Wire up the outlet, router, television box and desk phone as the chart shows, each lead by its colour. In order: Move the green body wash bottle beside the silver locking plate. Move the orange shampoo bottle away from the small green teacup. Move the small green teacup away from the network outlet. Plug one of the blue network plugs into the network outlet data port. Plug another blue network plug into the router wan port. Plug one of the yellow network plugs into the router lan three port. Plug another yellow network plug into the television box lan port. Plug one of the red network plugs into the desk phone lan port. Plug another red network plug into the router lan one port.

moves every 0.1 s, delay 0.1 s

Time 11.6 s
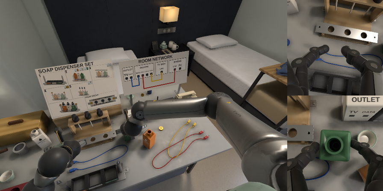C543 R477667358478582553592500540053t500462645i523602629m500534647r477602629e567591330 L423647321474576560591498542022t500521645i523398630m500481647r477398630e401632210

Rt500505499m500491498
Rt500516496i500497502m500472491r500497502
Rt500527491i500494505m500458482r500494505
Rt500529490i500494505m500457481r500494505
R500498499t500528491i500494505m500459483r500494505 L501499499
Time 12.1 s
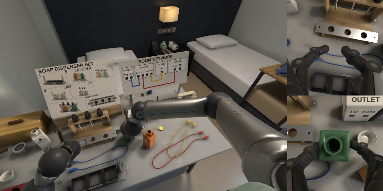C543 R477668358478582553592500540048t500465645i523600632m500531646r477600632e567591330 L423647321474576560591498542022t500521645i523398630m500481647r477398630e401632210

R500495499500500501500t500526492i500494505m500461485r500494505
R499490499t500524493i500493505m500463486r500493505
R496484496t500523494i500493505m500464487r500493505
R491482493t500522494m500465488
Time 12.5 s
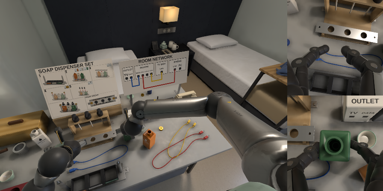C543 R477666358477582553592500539048t500466645i523593637m500532646r477593637e568590330 L423646321474576560591498542022t500521645i523398630m500481647r477398630e401632210

R488496492i500496503m500466488r500496503
R489511493t500521494
R494516495i500499500m500467489r500499500
R498510498i500501499r500501499
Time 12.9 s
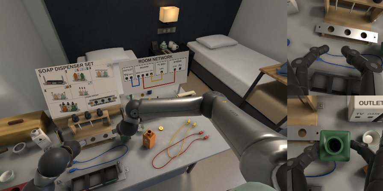C543 R473664356477582552592500540048t500466645i523588641m500532646r477588641e563591331 L423646321474576560591498542022t500521645i523398630m500481647r477398630e401632210

R501504499
Rt500520495
R501499499
hold
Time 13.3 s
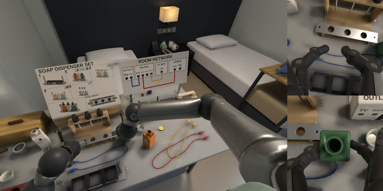C543 R472667355477582553592500540048t500466645i523584643m500532646r477584643e562592330 L423646321474576560591498542022t500521645i523398630m500481647r477398630e401632210

R500499499t500515497i500504498m500474493r500504498
Rt500505499i500501499m500491498r500501499
Rt500499500i500499500m500501500r500499500
Ri500499501r500499501
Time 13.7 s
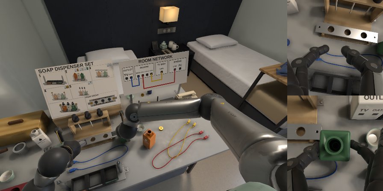C543 R472667355477582553592500540050t500465645i523585642m500532647r477585642e562592330 L423646321474576560591498542022t500521645i523398630m500481647r477398630e401632210

Ri500497502r500497502
Rt500499500m500500499
Rt500497500i500503498m500503500r500503498
Rt500493500i500510494m500507500r500510494
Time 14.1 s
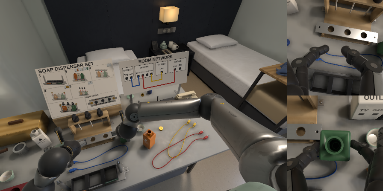C543 R472667355477582553592500540053t500464645i523583644m500534646r477583644e562592330 L423646321474576560591498542022t500521645i523398630m500481647r477398630e401632210

Rt500492500m500507500
Rt500495500i500510493m500505500r500510493
Rt500498500i500509493m500502500r500509493
Ri500508494r500508494
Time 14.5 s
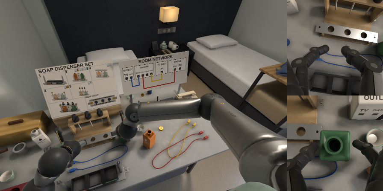C543 R472667355477582553592500540066t500457645i523593637m500541646r477593637e562592330 L423646321474576560591498542022t500521645i523398630m500481647r477398630e401632210

Ri500507494r500507494
R501494499
R501487499i500503497r500503497
R501475499
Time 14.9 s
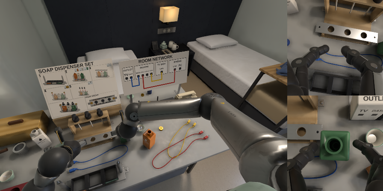C543 R472666355477582553592501540066t500457645i523601631m500541646r477601631e562592330 L423646321474576560591498542022t500521645i523398630m500481647r477398630e401632210

R502465497
R506457493e494471511
R514454490499498499500e500451515
R527456491497495497500e517441513
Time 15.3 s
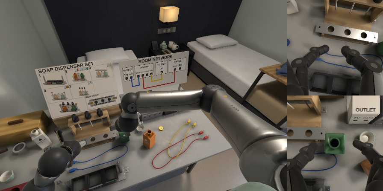C543 R474650353476582552591501540066t500457645i523602629m500541646r477602629e561585333 L423646321474576560591498542022t500521645i523398630m500481647r477398630e401632210

R538463492495493496500e534442506
R546474492494490496500e548450496
R551485493494488496500e559464488
R550501493493488497500e562487481
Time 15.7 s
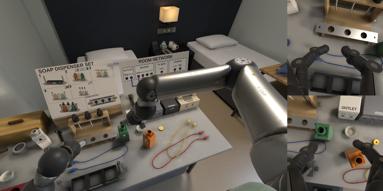C543 R490637350474586544586499552066t500457645i523602629m500541646r477602629e574561336 L423646321474576560591498542022t500521645i523398630m500481647r477398630e401632210

R546515493493489497500
R534525495495491497500
R523529497497494498500
R511524498
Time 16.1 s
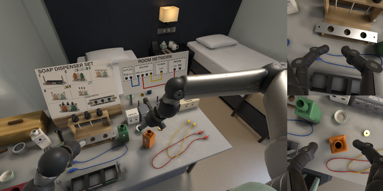C543 R506644348472590533577500564066t500457645i523602629m500541646r477602629e596560328 L423646321474576560591498542022t500521645i523398630m500481647r477398630e400632210

R504516498
R501507498500500500500
hold
R500499499
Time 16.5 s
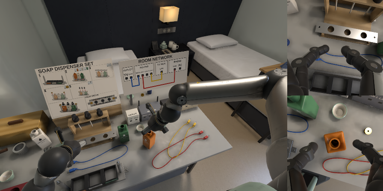C543 R509650347472591532576500565066t500457645i523602629m500541646r477602629e600564325 L423646321474576560591498542022t500521645i523398630m500481647r477398630e401632210

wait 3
R499499499
L499499499
R499499499
hold
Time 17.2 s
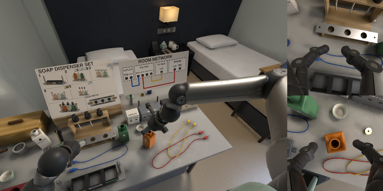C543 R509650348472590532576500565066t500457645i523602629m500541646r477602629e600564325 L423646321474576560591498542022t500521645i523398630m500481647r477398630e401632210

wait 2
R500502499
R500505498
R500511498
R500516498500499500500
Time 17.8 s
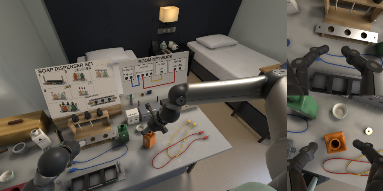C543 R509652347472591532576500565066t500457645i523602629m500541646r477602629e600565325 L423646321474576560591498542022t500521645i523398630m500481647r477398630e401632210

R501522498
R500524499
R500523499
R500519499
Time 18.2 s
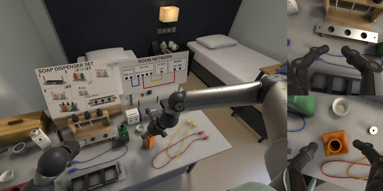C543 R509661347472591532576500565066t500457645i523602629m500541646r477602629e599569325 L423646321474576560591498542022t500521645i523398630m500481647r477398630e401632210

R500512498
R500507498
hold
R500500499
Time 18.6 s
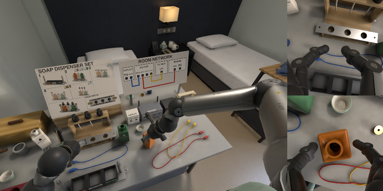C543 R509667347472591532576500565066t500457645i523602629m500541646r477602629e599573325 L423646321474576560591498542022t500521645i523398630m500481647r477398630e401632210

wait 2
Rt500503500m500496500
Rt500507500m500493500
Rt500510500m500490500
Rt500504500m500494500
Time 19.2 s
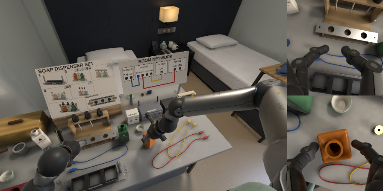C543 R509667347472591532576500565059t500461645i523602629m500537646r477602629e599573325 L423646321474576560591498542022t500521645i523398630m500481647r477398630e401632210

Rt500514498i500496503m500480496r500496503
Rt500506499i500500501m500491498r500500501
Rt500518496i500497503m500475493r500497503
Rt500529491i500495504m500460484r500495504
